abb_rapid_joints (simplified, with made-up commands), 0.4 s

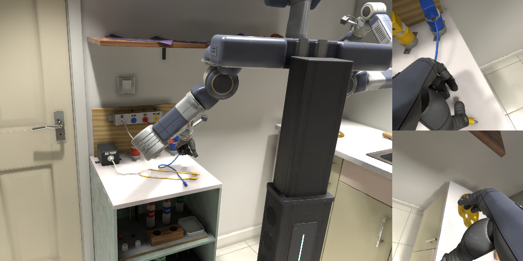R joints 92 101 -42 90 100 -100 7, 372 -439 538, 0 0 -100, 100 0 0, 96, tips 15 -12 123, 21 106 124, 4 106 125, -13 107 122, -28 104 102. L joints 79 45 -106 102 36 -57 55, 444 191 74, -11 -39 -91, -95 -22 21, 9, tips 17 -29 106, 18 -64 108, 7 -44 74, -10 -40 66, -21 -39 60. Torso joints 709. Base. Camera -857 519 640, 92 -24 -31, -23 -97 6
T_ROB_R: MoveAbsJ [92.4,100.7,-42.0,90.3,100.3,-100.2,6.7], v10, fine, tool0;
T_ROB_R: g_MoveTo 96.0;
T_ROB_R: Set_thumb [15.0,-12.0,123.1];
T_ROB_R: Set_index [21.1,105.6,124.2];
T_ROB_R: Set_middle [3.9,106.3,125.3];
T_ROB_R: Set_ring [-12.5,106.7,121.6];
T_ROB_R: Set_little [-28.1,104.4,102.2];
T_ROB_L: MoveAbsJ [79.2,44.9,-106.0,102.0,36.5,-57.1,54.8], v10, fine, tool0;
T_ROB_L: g_MoveTo 9.4;
T_ROB_L: Set_thumb [16.8,-29.3,106.2];
T_ROB_L: Set_index [17.6,-63.8,107.6];
T_ROB_L: Set_middle [6.7,-43.5,73.6];
T_ROB_L: Set_ring [-9.7,-40.2,65.7];
T_ROB_L: Set_little [-21.5,-38.6,59.6];
Set_torso [709.1];
Set_base [0.0,0.0,0.0];

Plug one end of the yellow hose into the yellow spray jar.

T_ROB_L: MoveAbsJ [78.0,55.5,-111.4,91.1,68.9,-43.2,12.3], v150, fine, tool0;
T_ROB_L: Set_thumb [16.9,-29.3,106.3];
T_ROB_L: Set_index [17.2,-63.7,107.5];
T_ROB_L: Set_middle [6.6,-43.4,73.5];
T_ROB_L: Set_ring [-9.7,-40.1,65.7];
T_ROB_L: Set_little [-21.3,-38.6,59.5];
Set_base [0.2,0.0,0.0];
